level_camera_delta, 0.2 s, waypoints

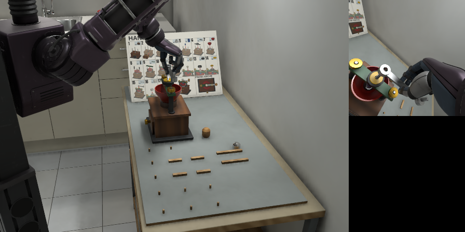R -11 391 1074, 0 100 0, 98 0 19, 9, tips 12 27 105, 21 48 105, 5 48 106, -8 35 48, -18 35 44. Base. Camera 656, 0 46 89, 100 0 0

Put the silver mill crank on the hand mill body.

R500502500499501499492t503523491i498491496m499489495r500500501l500500500
